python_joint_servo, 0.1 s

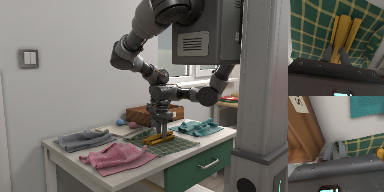R joints 21 -5 -17 75 25 -91 -98, 555 -159 30, 10 1 -99, -99 -2 -10, 18. L joints 68 -10 -116 80 -64 -17 92, 383 -39 35, 0 0 -100, 100 3 0, 26. Torso joints 868. Base. Camera -420 796 410, 74 -66 -15, -67 -74 0
right.servo_j([0.369, -0.081, -0.296, 1.310, 0.429, -1.587, -1.717])
right.gripper.move(0.018)
left.servo_j([1.190, -0.167, -2.030, 1.393, -1.120, -0.304, 1.605])
left.gripper.move(0.026)
torso.move(0.868)
base.move(0.000, 0.000, 0.000)

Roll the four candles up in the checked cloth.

pass
